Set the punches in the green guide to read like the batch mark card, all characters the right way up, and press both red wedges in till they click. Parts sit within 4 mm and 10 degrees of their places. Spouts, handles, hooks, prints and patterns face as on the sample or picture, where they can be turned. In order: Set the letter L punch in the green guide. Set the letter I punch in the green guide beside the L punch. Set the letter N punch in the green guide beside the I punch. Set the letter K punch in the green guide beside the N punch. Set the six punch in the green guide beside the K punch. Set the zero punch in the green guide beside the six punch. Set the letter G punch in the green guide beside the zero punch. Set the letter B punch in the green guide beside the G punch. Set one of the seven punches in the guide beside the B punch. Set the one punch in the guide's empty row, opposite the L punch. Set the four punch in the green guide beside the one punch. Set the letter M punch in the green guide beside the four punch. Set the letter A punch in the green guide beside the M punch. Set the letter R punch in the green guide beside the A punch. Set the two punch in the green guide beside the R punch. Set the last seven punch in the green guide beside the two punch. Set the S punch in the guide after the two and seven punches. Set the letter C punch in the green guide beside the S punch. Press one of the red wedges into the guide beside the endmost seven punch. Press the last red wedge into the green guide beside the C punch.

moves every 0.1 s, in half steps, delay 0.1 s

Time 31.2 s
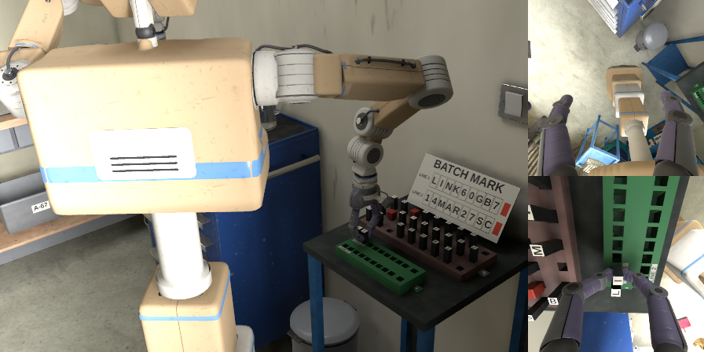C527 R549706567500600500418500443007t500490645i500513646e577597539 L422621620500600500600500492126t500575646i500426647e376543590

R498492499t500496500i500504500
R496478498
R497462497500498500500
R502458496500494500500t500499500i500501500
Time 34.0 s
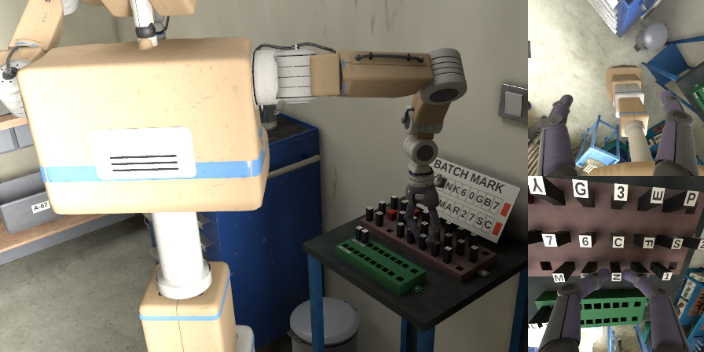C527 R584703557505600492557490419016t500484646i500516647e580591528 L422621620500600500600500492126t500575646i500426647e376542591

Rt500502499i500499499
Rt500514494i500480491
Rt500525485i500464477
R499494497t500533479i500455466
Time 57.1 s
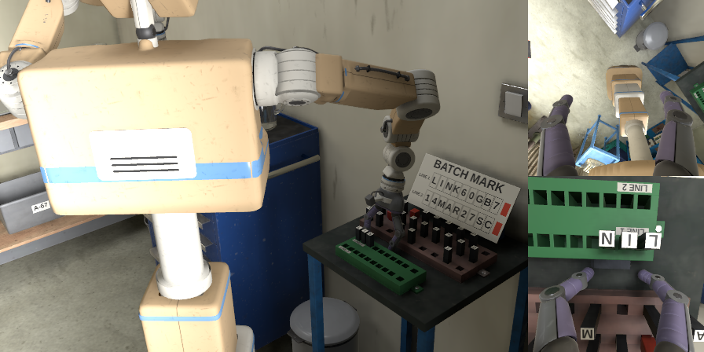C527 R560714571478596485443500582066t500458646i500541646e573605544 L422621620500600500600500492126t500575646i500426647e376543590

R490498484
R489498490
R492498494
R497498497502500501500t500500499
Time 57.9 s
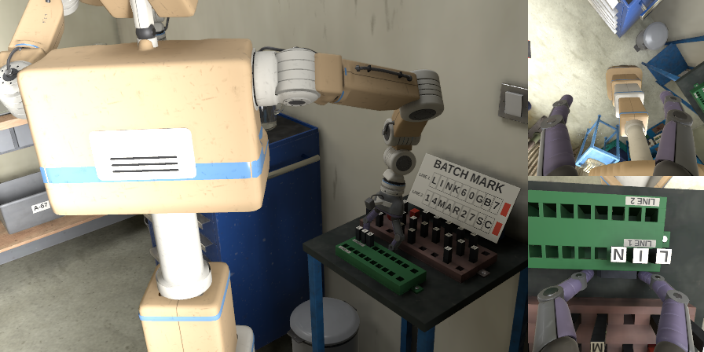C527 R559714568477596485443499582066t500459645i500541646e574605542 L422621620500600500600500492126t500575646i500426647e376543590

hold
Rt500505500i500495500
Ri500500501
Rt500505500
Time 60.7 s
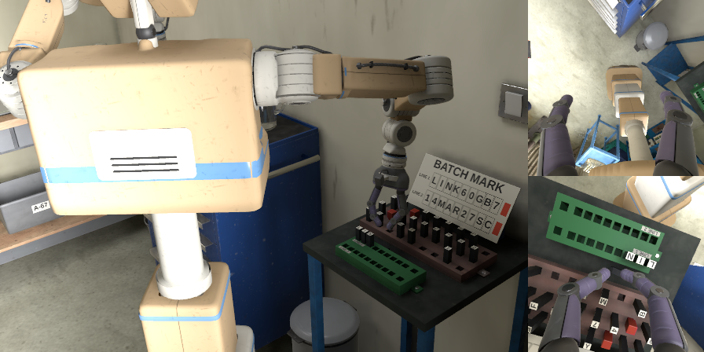C527 R561696565482596479421499561013t500484646i500514647e578596538 L422621620500600500600500492126t500575646i500426647e376543590

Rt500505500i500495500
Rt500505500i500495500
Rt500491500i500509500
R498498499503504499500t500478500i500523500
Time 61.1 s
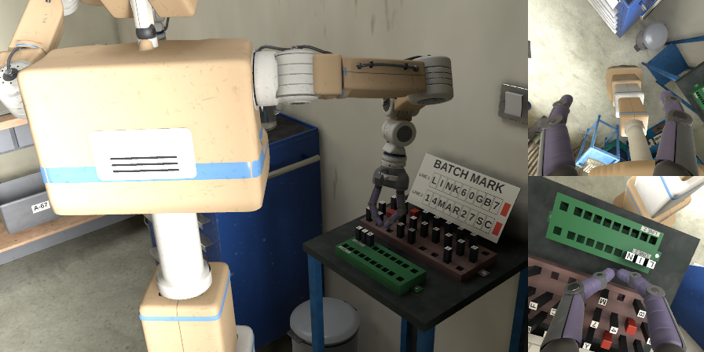C527 R561696565482596479421499561001t500490646i500508647e578596538 L422621620500600500600500492126t500575646i500426647e376543590

R498500499503506497500t500469500i500532500
R497502501505510494500
R497502503508514493500
R496502505510518492500
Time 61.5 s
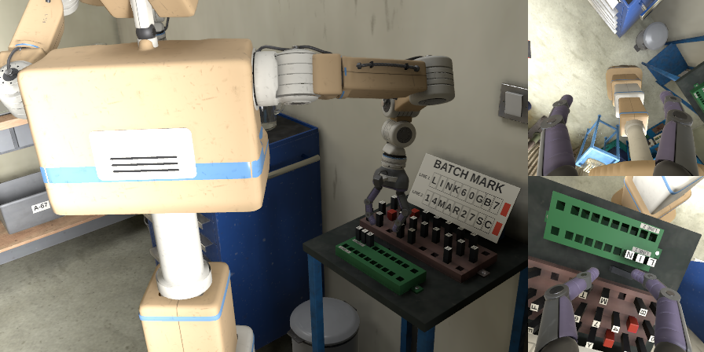C527 R561697566484597482423499564055t500463646i500534647e578596536 L422621620500600500600500492126t500575646i500426647e376543590

R495504506511520490500
R495506506511520490500
R495508506511520490500
R496510505510520489500
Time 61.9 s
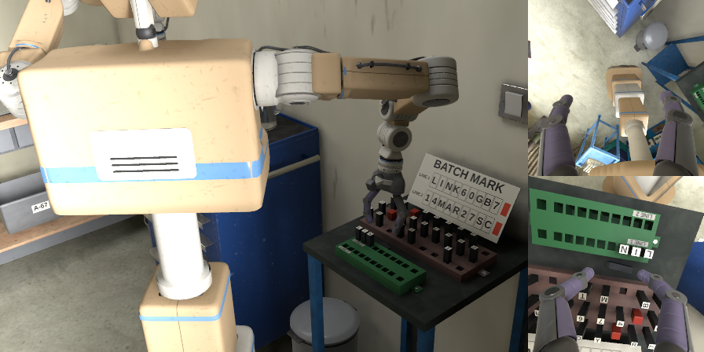C527 R561698568489599491434499575065t500459646i500540647e579595533 L422621620500600500600500492126t500575646i500426647e376543590

R496512505510520489500
R496514505507518490500
R497514503506514492500
R495516502505508494500
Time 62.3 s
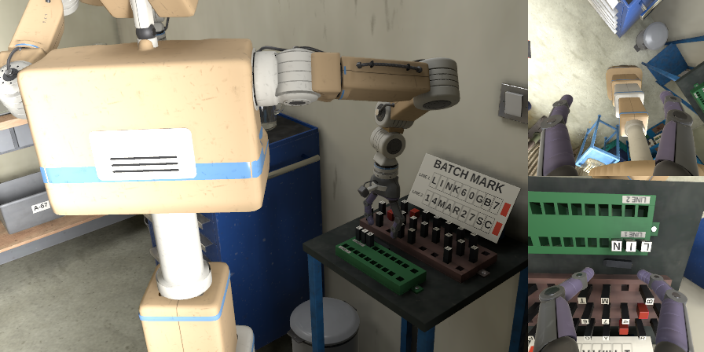C527 R561702569496600498445499584065t500459646i500540647e579596532 L422621620500600500600500492126t500575646i500426647e376543590

R496520500503506495500
R498522499
R498526499
R498528499
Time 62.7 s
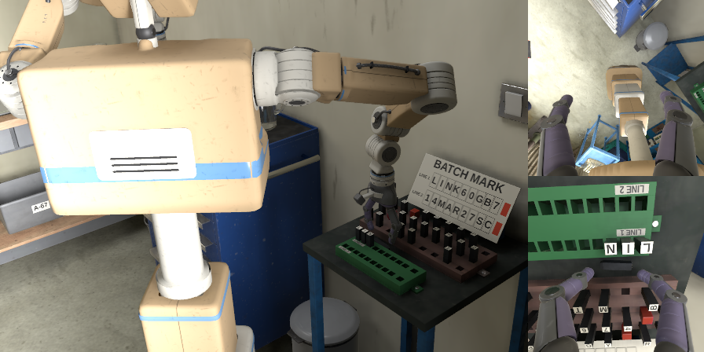C527 R560707570500600501449499586065t500459646i500540647e578599534 L422621620500600500600500492126t500575646i500426647e376543590

R496526498
R497520497
R497512497
R499504497
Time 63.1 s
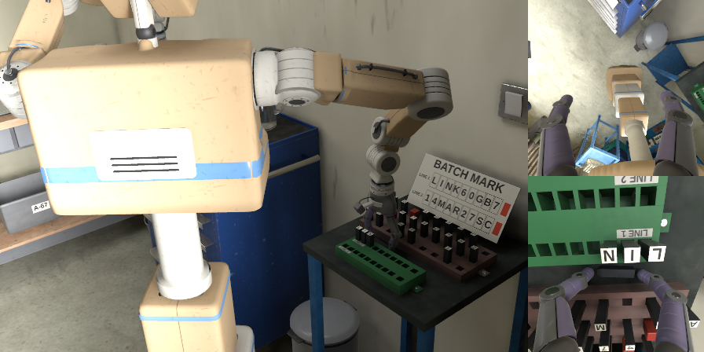C527 R560713570500600501449499586065t500459646i500540647e577602536 L422621620500600500600500492126t500575646i500426647e376543590

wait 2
Rt500502500i500498500
Rt500505500i500495500
R498496499
Rt500506499i500491499
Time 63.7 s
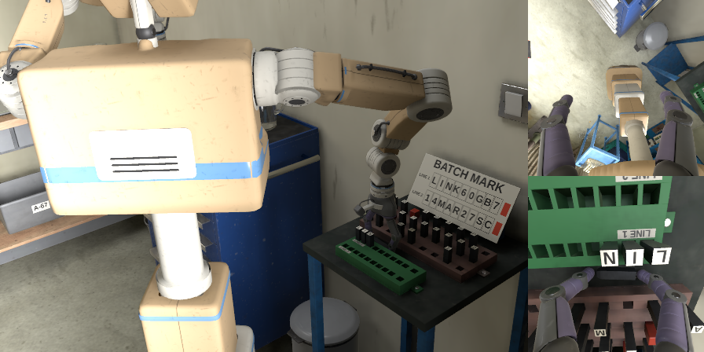C527 R560714570500600501449499586062t500460646i500539647e576603536 L422621620500600500600500492126t500575646i500426647e376543590

Rt500517496i500475494
Rt500501500i500499500
R496496498i500501500
R491496505
R486494516
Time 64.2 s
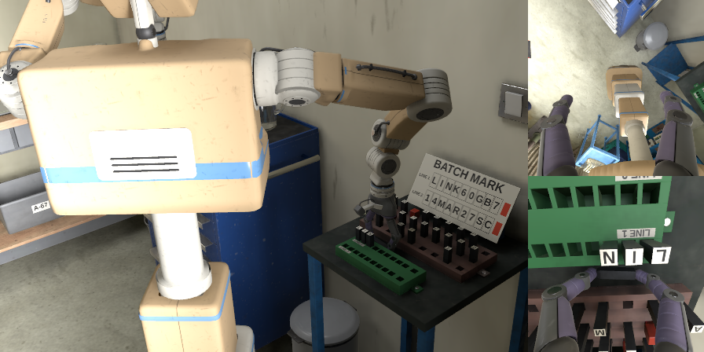C527 R560714570500600501449499586056t500463646i500536647e576603536 L422621620500600500600500492126t500575646i500426647e376543590

R478494527
R472496538
R468496540500488500500t500502500
R466496539500472500500
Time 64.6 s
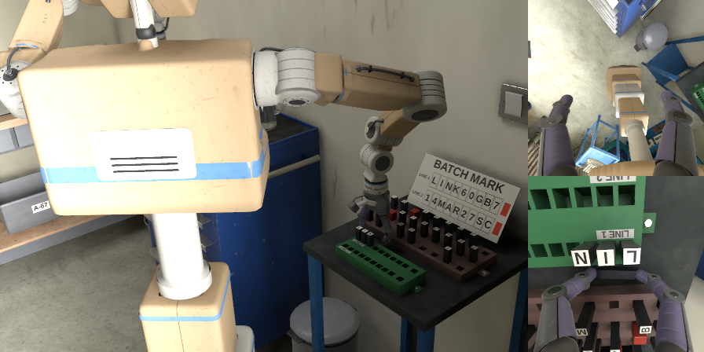C527 R556714576500600501449499586057t500463646i500536647e574605541 L422621620500600500600500492126t500575646i500426647e376543590

R467498533500458500500
R470496528500450500500e482500538
R474496523502448501500
R476496518501448498500t500502499
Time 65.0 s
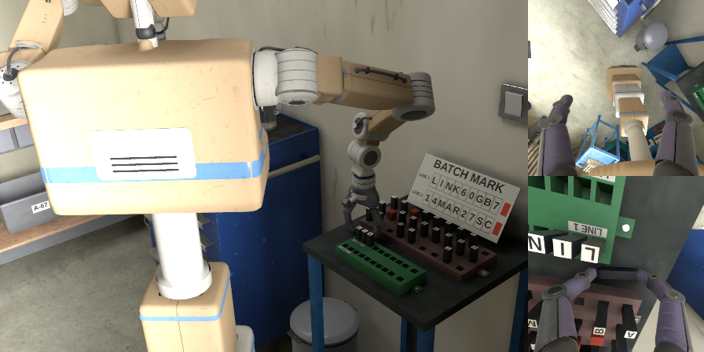C527 R550714584499600500427499568056t500463646i500536647e570607548 L422621620500600500600500492126t500575646i500426647e376543590

R478496510501450498500i500498500
R481496507500448500500
R481496507500450500500
R480498504500448500500t500502500
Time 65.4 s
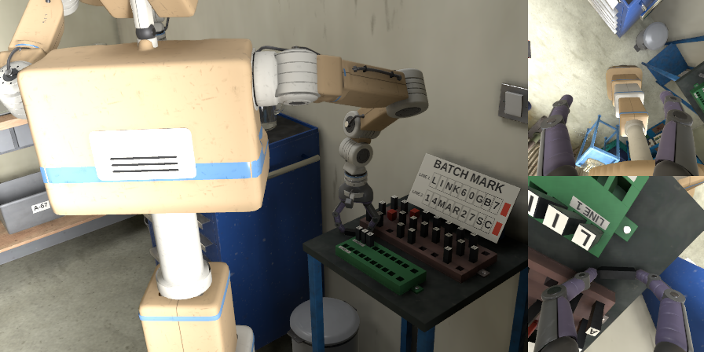C527 R546714587499600500406499534056t500464646i500536647e568607553 L422621620500600500600500492126t500575646i500426647e376543590

R482498501500448500500
R483496499500448500500i500497500
R484496497500450500500
R485496495500454500500
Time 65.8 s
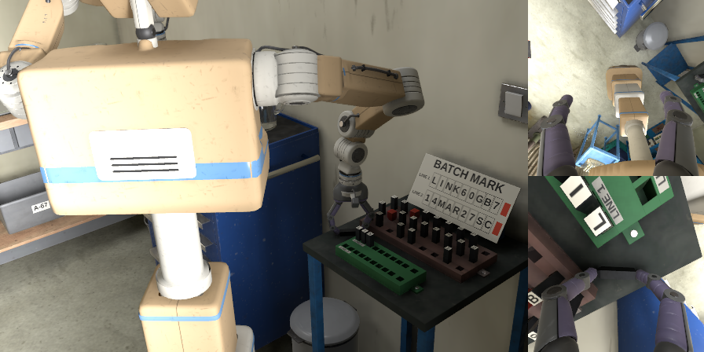C527 R542714588499600500400499495056t500464646i500536647e567607556 L422621620500600500600500492126t500575646i500426647e376543590

R487496494500462500500e494494513
R491496496500474500500e495494511
R495496497500486500500e495500506
hold
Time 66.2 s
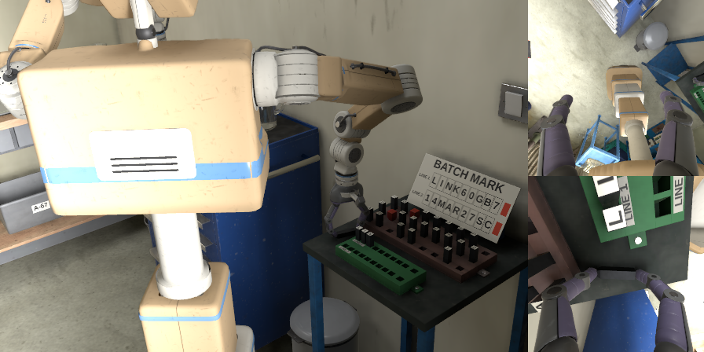C527 R540714588499600499406499467056t500464646i500536647e566606557 L422621620500600500600500492126t500575646i500426647e376543590

Rt500502500
Ri500497499
Rt500499500i500499499
Rt500497500i500502499
R497498497t500496500
Ri500503500
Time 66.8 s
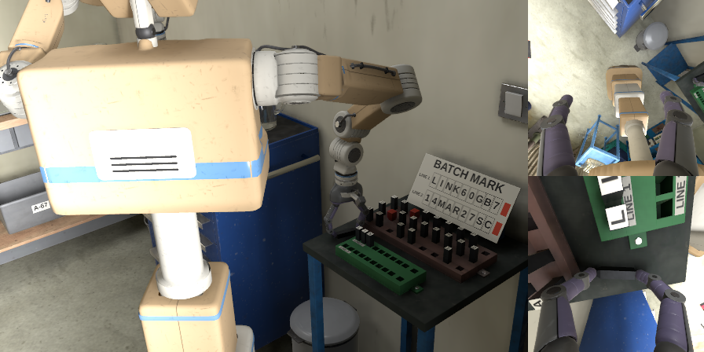C527 R540714588499600499406498465058t500462646i500537646e566606557 L422621620500600500600500492126t500575646i500426647e376543590

hold
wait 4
R499490497
R499482497
R496476498501504498500
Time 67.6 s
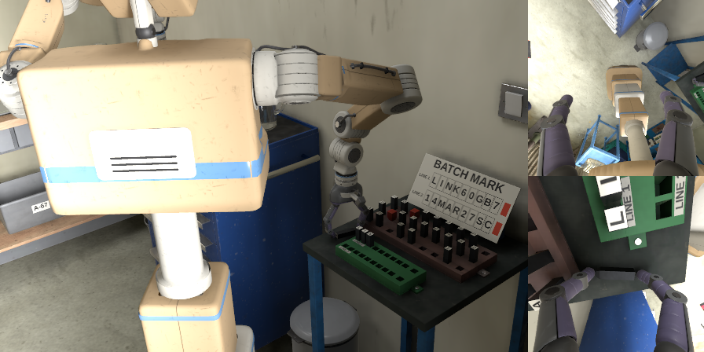C527 R540713587499600499406498465063t500460646i500539646e566606557 L422621620500600500600500492126t500575646i500426647e376543590

R492472498501510498500
R491478496500508500500
hold
hold
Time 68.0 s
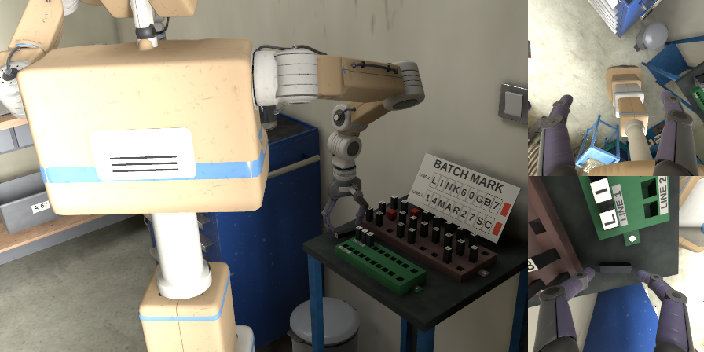C527 R539709587499600500405499470063t500460646i500539646e567603556 L422621620500600500600500492126t500575646i500426647e376543590

R499494497504510502500t500502500i500498500
R497490497508522502500t500512500i500488500
R495492496514534502500
R495496496521544503500t500512500i500488500
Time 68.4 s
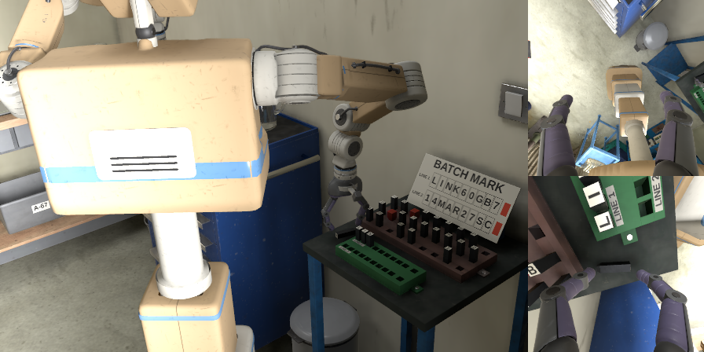C527 R539708587498600503402499478057t500463646i500537646e568603554 L422621620500600500600500492126t500575646i500426647e376543590

R494496495524552500500t500512500i500488500
R494496495523552498500t500504499i500494499
R492498494521552497500t500515495i500478493e502508492
R489498495522552495500t500503499i500497499e495514502
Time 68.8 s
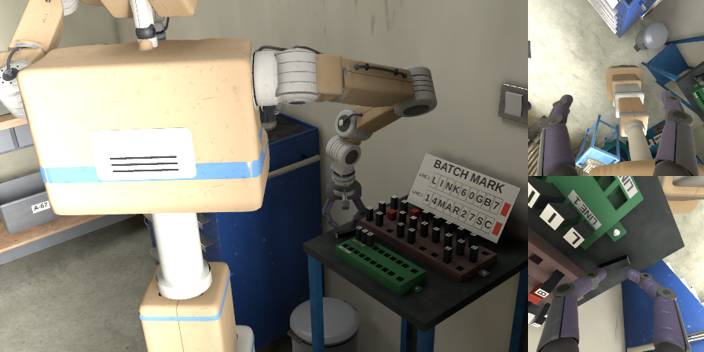C527 R538708587502598519401500515028t500478646i500523646e572605547 L422621620500600500600500492126t500575646i500426647e376543590

R489498495521552492500t500514495i500482493
R489498495520552490500t500496503i500506504
R489498495519552487500t500506499i500490498
R489498495516552485500t500493504i500510505
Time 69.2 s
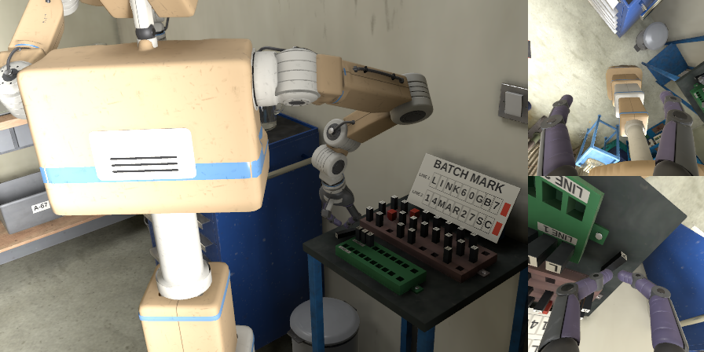C527 R537708587518594530415500552005t500488643i500509642e569610549 L422621620500600500600500492126t500575646i500426647e376543590

R492498498513544486500t500495502
R492500498510534489500t500494502e435538549
R488502497507530490500e418502586
R491500496506534487500e385464625
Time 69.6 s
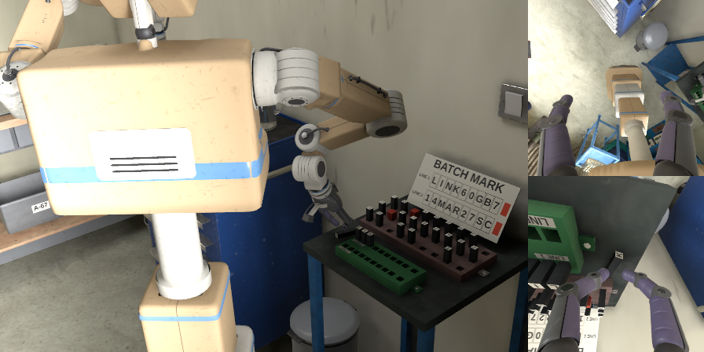C527 R535708586535588531436499576020t500481646i500518647e557620558 L422621620500600500600500492126t500575646i500426647e376543590

R500494500507542481500e359454620
R506496505508542477500e373474580
R503510503505530485500e423504528
R503522499502518492500e463518503
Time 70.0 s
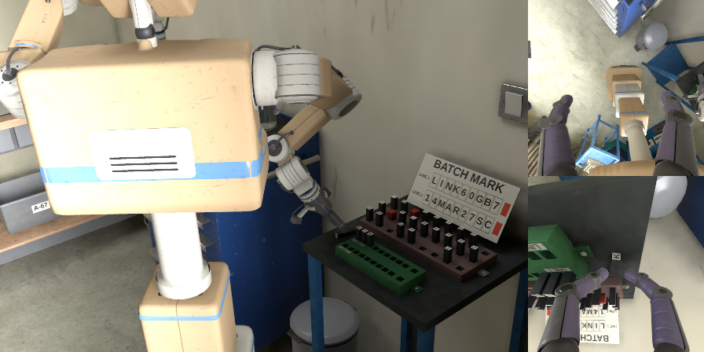C527 R534709586552582524459499591022t500481646i500519647e531614580 L421621620500600500600500492126t500575646i500426647e376543590

R503524497
R502518496
R498506499
hold
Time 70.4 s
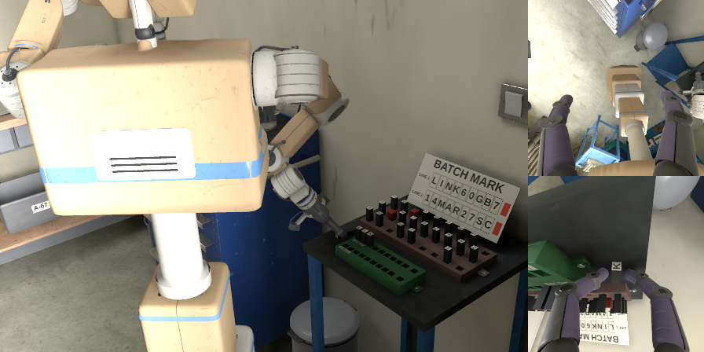C527 R535714586557580520466500594022t500481646i500519647e527618580 L422621620500600500600500492126t500575646i500426647e376543590

hold
hold
R499498497t500506500i500495500
hold
Ri500494500
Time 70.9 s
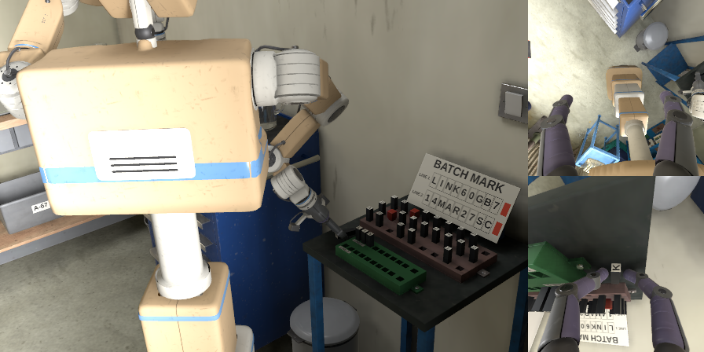C527 R535714586557580520466500594019t500482647i500518647e526618580 L422621620500600500600500492126t500575646i500426647e376543590

Rt500507499i500494499
Rt500507499i500494499
R498498499t500507499i500497499
Rt500505498i500494498
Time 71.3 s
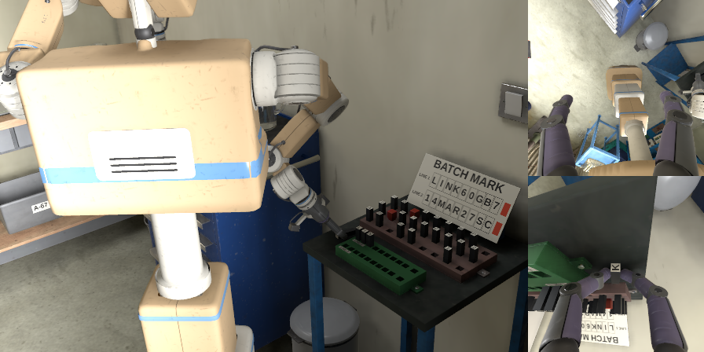C527 R535714586557580520466501594011t500485647i500513647e527618580 L422621620500600500600500492126t500575646i500426647e376543590

Rt500509495i500487494
Rt500513493i500481491
Rt500511495i500485493
Rt500507498i500491497
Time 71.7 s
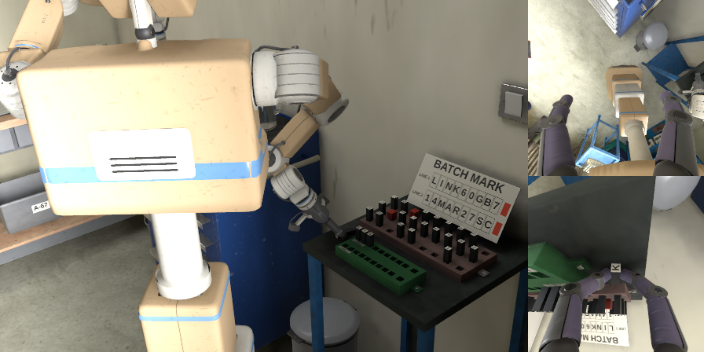C527 R535714586557580520466500594009t500487646i500512646e526618580 L422621620500600500600500492126t500575646i500426647e376543590

Rt500505498i500492497
hold
Rt500505498
R501496498499498502500
R507492499498496510500
